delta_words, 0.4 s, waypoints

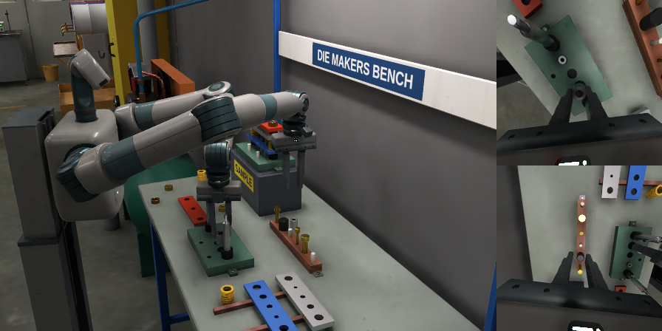R 126 619 1422, 0 100 0, -97 0 -23, 30. L -100 742 1345, 0 100 0, 100 0 -5, 33. Base. Camera 832, -1 36 93, 100 2 0

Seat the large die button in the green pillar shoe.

R right 0 tipaway 0 L right 1 down 12 close 33 B500500500
